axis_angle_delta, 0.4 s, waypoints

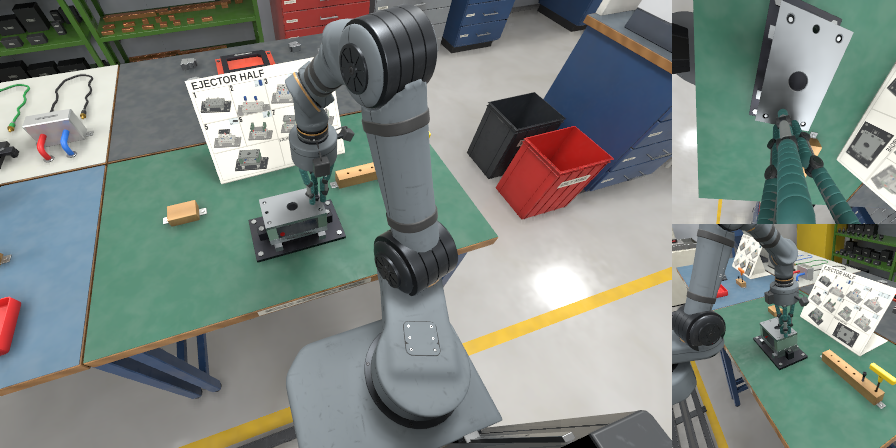R 518 30 127, 1 1 -100, 52 86 1, 17. Base. Camera 8 146 748, 54 -18 -82, -31 -95 0

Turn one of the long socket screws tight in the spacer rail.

position: 0.0 0.0 0.0; gripper: 0.0
base: 0.0 0.0 0.0
